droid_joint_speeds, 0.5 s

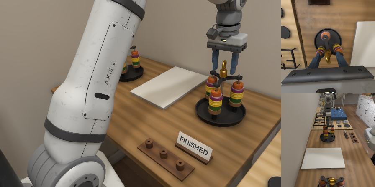R joints -12 30 85 0 65 -3, 634 124 1052, 1 0 -100, -26 97 0, 52. Torso joints 500. Base. Camera 72 -319 1393, 39 76 -52, 85 -52 -11

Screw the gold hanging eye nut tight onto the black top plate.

[0.00, 0.00, -0.03, 0.01, 0.04, -2.04, 0.53, 0.000, 0.000, 0.000, 0.000]
